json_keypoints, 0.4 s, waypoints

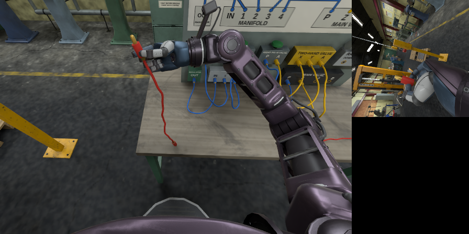R 400 90 1252, -65 72 25, 59 68 -44, 4, tips 15 26 90, 15 47 94, 6 38 52, -9 36 46, -19 35 42. Base. Head 2 56. Camera 122 0 1444, 56 2 -83, 3 -100 0
{"arm": {"points": [478.0, 3.6, 1222.8, 393.4, 82.2, 1257.6, 407.4, 98.4, 1247.1], "thumb": [14.7, 26.0, 90.0], "index": [15.1, 46.7, 94.0], "middle": [5.7, 38.1, 52.4], "ring": [-8.9, 36.5, 46.4], "little": [-18.9, 35.0, 42.2]}, "base": [0.0, 0.0, 0.000], "head": [0.027, 0.978]}

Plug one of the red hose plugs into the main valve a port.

{"arm": {"points": [477.5, 6.0, 1222.9, 394.0, 85.9, 1256.8, 405.8, 99.4, 1247.9], "thumb": [15.7, 38.3, 84.4], "index": [19.2, 29.9, 82.7], "middle": [5.7, 38.1, 52.5], "ring": [-8.6, 36.2, 46.6], "little": [-18.2, 35.6, 42.0]}, "base": [5.8, -19.9, 0.000]}
